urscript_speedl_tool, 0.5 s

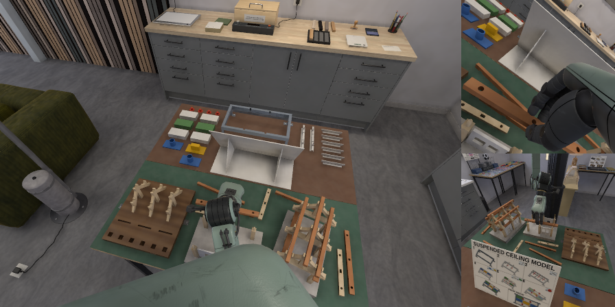R -13 769 393, 0 100 3, 25 -3 97, 13, tips 19 38 149, 31 70 150, 8 71 150, -13 52 67. Base. Head 72 50. Camera 947, 0 76 65, 100 0 0

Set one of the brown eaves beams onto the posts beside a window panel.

speedl(in_tool([-0.025, -0.057, 0.039, -0.01, -0.01, 0.00]), a=5)
rq_move(254)
set_thumb([-0.002, -0.002, 0.001])
set_index([0.000, 0.000, 0.000])
set_middle([0.000, 0.000, 0.000])
set_ring([0.000, 0.000, 0.000])
set_base([0.000, 0.000, 0.000])
set_head([0.00, 0.00])
